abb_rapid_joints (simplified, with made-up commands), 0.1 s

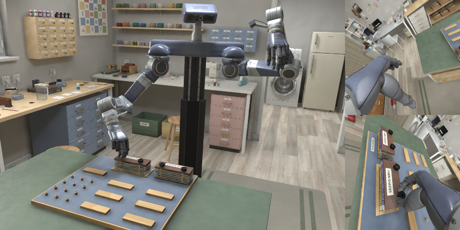R joints 62 45 -59 78 64 -75 -44, 531 -320 917, 0 0 -100, 77 64 0, 15, tips 15 32 124, 24 60 125, 5 63 125, -10 43 56, -22 42 51. L joints 60 99 -32 91 80 -115 26, 442 324 1332, 0 0 -100, -100 0 0, 96, tips 15 12 123, 21 -106 124, 4 -106 125, -13 -107 122, -28 -104 102. Torso joints 637. Base. Camera 1756 -21 1482, -96 -6 -29, -7 100 3
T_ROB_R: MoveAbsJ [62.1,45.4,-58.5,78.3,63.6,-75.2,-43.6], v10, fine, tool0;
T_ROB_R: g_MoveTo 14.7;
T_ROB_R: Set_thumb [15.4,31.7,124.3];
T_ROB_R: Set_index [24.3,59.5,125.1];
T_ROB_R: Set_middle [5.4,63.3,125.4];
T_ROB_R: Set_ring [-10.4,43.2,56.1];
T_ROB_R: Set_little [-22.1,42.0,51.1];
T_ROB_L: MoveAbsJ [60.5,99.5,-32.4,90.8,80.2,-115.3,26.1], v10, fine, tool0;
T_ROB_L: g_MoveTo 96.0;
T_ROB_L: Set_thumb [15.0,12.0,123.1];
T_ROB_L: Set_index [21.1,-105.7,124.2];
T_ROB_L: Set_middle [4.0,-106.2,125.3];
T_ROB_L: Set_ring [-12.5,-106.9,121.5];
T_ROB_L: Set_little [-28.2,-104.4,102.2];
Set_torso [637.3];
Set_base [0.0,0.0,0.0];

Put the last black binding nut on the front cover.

T_ROB_R: MoveAbsJ [62.2,45.4,-58.5,78.4,63.6,-75.3,-43.6], v10, fine, tool0;
T_ROB_R: g_MoveTo 12.8;
T_ROB_R: Set_thumb [15.4,30.7,124.3];
T_ROB_R: Set_index [24.3,60.5,125.1];
T_ROB_R: Set_middle [5.4,64.3,125.4];
T_ROB_R: Set_ring [-10.5,43.5,55.9];
T_ROB_R: Set_little [-21.4,41.2,50.7];
Set_base [-0.2,0.0,0.0];
